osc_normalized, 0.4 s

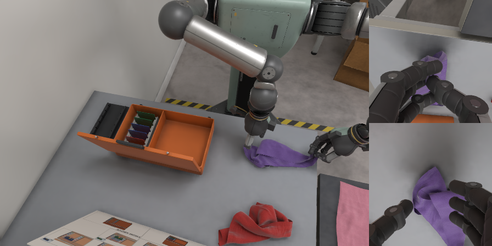R 480 61 104, 1 1 -100, -97 23 0, 45, tips 0 -32 144, 23 32 146, 0 32 146, -23 32 146. L 465 285 73, 2 -42 -91, 100 7 -1, 0, tips 0 4 144, 23 5 144, 0 -10 149, -23 4 144. Base. Camera 959 26 896, -51 -23 -83, -29 95 -9

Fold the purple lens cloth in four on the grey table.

[-0.054, 0.048, -0.103, 0.007, 0.007, -0.342, 0.37, 0.000, 0.035, -0.001, 0.000, -0.023, 0.000, 0.000, -0.023, 0.000, 0.000, -0.023, 0.000, 0.000, 0.000, 0.000, 0.000, 0.000, 0.000, 1.00, 0.000, 0.000, 0.000, 0.000, 0.000, 0.000, 0.000, 0.000, 0.000, 0.000, 0.000, 0.000, 0.000, 0.000, 0.000]
